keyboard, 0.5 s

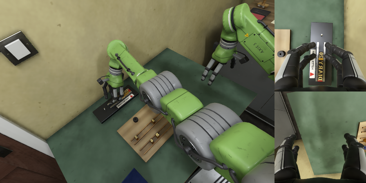R 282 573 506, 0 100 0, -82 0 -58, 126, tips 18 -74 147, 18 74 147, -18 74 147, -18 -74 147. L -229 633 458, -34 89 -30, -67 0 75, 24, tips 18 20 147, 18 -20 147, -18 -20 147, -18 20 147. Base. Camera 703, -12 79 60, 99 16 0

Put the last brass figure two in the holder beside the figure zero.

L> d105 r11 s35 i1 l1
